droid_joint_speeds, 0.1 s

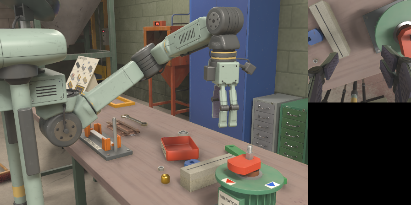R joints 1 119 74 84 61 107 -70, 547 -376 236, 0 1 -100, -40 -92 0, 72. Torso joints 618. Base. Camera -36 -959 469, 52 82 -23, 84 -54 -2

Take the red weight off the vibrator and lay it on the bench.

[0.69, 0.08, 0.36, -0.47, 0.07, -0.11, -0.90, 0.40, 0.017, 0.000, 0.000, 0.00]
